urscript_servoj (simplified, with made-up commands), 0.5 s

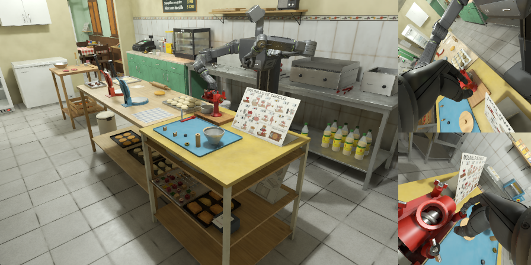R joints 81 18 -88 65 116 -67 -64, 542 8 234, -1 0 -100, -23 97 1, 22, tips 13 15 105, 20 63 106, 5 36 62, -8 34 56, -18 33 50. L joints 118 73 -102 120 131 -73 -48, 368 206 405, 1 0 -100, 5 100 0, 7, tips 12 -26 104, 13 -53 105, 5 -37 62, -8 -34 55, -18 -33 50. Torso joints 898. Base. Camera 1771 1400 765, -56 -71 -42, -78 63 -3
right: servoj([1.4131, 0.3113, -1.5312, 1.1359, 2.0220, -1.1738, -1.1171])
right: rq_move(186)
right: set_thumb([0.013, 0.015, 0.105])
right: set_index([0.020, 0.063, 0.106])
right: set_middle([0.005, 0.036, 0.062])
right: set_ring([-0.008, 0.034, 0.056])
right: set_little([-0.018, 0.033, 0.050])
left: servoj([2.0532, 1.2710, -1.7744, 2.0898, 2.2885, -1.2711, -0.8311])
left: rq_move(234)
left: set_thumb([0.012, -0.026, 0.104])
left: set_index([0.013, -0.053, 0.105])
left: set_middle([0.005, -0.037, 0.062])
left: set_ring([-0.008, -0.034, 0.055])
left: set_little([-0.018, -0.033, 0.050])
set_torso([0.898])
set_base([0.000, 0.000, 0.0000])

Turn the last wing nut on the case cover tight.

right: servoj([1.3990, 0.3443, -1.4991, 1.1339, 2.0322, -1.2628, -1.2482])
right: rq_move(204)
right: set_index([0.007, 0.064, 0.105])
right: set_ring([-0.009, 0.034, 0.055])
right: set_little([-0.018, 0.033, 0.049])
left: servoj([2.0502, 1.2661, -1.7761, 2.0865, 2.2871, -1.2679, -0.8322])
left: set_thumb([0.012, -0.025, 0.104])
left: set_index([0.012, -0.053, 0.105])
left: set_middle([0.005, -0.036, 0.062])
left: set_little([-0.018, -0.033, 0.049])
set_base([0.001, 0.000, 0.0012])
